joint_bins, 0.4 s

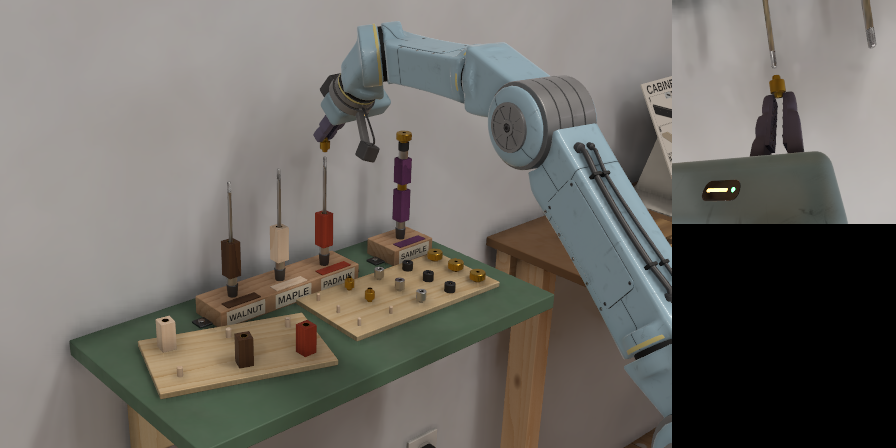R joints 10 44 2 50 -7 53 -26, 816 -100 1134, 65 0 -76, -1 100 0, 8. Torso joints 493. Base. Camera -317 831 1598, 70 -60 -39, -64 -77 1

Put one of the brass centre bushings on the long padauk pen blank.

128 128 129 133 130 122 129 29 128 128 128 128
